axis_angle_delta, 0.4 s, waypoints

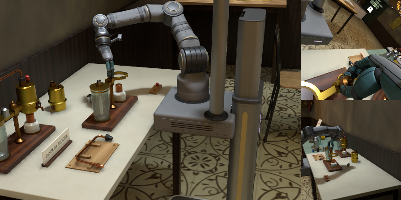R 396 58 178, -4 1 -100, -47 88 3, 18, tips 13 23 104, 20 53 106, 5 54 105. Base. Camera -230 1491 733, 28 -87 -40, -96 -29 -3

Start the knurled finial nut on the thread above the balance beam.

position: 0.0 0.0 -0.3; rotation: -0.54 -0.77 0.34 0.1; gripper: 0.3; thumb: 0.1 1.7 -0.5; index: -0.1 -0.8 -0.2; middle: 0.0 -0.9 -0.3
base: 0.0 0.0 0.0
